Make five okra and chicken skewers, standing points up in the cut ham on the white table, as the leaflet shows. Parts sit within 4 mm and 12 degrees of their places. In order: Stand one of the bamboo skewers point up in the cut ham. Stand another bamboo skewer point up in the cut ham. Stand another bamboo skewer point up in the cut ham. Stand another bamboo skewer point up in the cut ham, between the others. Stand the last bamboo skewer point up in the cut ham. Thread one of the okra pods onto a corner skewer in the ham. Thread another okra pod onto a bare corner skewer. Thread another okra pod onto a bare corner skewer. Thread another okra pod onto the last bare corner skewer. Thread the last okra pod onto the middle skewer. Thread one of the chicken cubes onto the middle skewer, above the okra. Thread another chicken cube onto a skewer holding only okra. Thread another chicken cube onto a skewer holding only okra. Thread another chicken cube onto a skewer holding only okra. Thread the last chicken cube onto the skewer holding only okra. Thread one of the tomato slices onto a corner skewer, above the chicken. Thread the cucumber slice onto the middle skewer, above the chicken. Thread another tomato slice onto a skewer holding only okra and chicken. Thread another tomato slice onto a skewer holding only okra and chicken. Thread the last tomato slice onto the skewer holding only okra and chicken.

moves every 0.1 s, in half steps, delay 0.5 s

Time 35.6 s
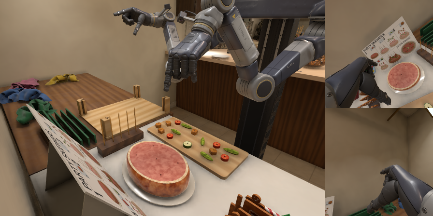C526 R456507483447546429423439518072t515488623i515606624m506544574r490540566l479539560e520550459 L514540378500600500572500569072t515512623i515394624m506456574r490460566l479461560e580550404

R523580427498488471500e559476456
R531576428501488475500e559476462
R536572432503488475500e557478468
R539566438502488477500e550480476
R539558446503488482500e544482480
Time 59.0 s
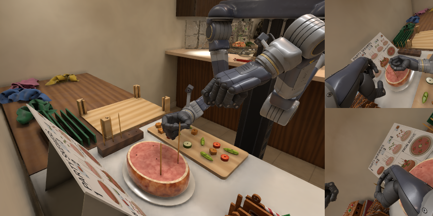C526 R514572367520483403402500480000t518538606i519552608m507545562r490542556l478542551e578584482 L538551361480597515597517515014t517473606i517432608m506456575r490460566l479461560e599566394

hold
R503510503
R503522503499500502500
R504526501
R504524501
R501514503
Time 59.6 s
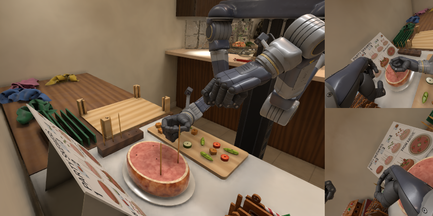C526 R514574367520483404402501479000t518538606i519552608m507545562r490542556l478542551e579584482 L538551361480597515597517515014t517473606i517432608m506456575r490460566l479461560e599566394

hold
hold
R501500503t500502499i500497498
Rt499500500i500499500
Rt500498500i500502500
